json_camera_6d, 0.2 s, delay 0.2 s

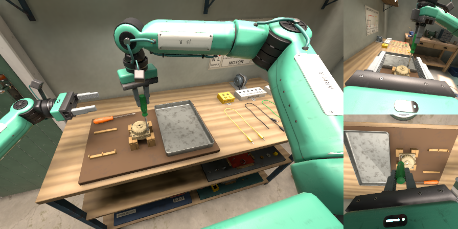R -103 -46 500, 0 73 68, -90 30 -33, 21. L -292 -49 529, 97 -19 18, 26 66 -71, 75. Base. Camera 582, 0 -73 -68
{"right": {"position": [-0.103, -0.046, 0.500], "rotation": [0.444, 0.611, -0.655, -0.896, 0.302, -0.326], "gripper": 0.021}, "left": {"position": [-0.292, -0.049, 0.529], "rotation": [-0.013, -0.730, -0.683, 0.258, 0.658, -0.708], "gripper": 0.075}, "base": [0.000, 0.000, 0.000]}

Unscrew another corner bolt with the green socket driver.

{"right": {"position": [-0.104, -0.047, 0.501], "rotation": [-0.468, 0.602, -0.647, -0.884, -0.321, 0.341], "gripper": 0.000}, "left": {"position": [-0.292, -0.049, 0.529], "rotation": [-0.013, -0.730, -0.683, 0.258, 0.657, -0.708], "gripper": 0.075}, "base": [0.000, 0.000, 0.000]}
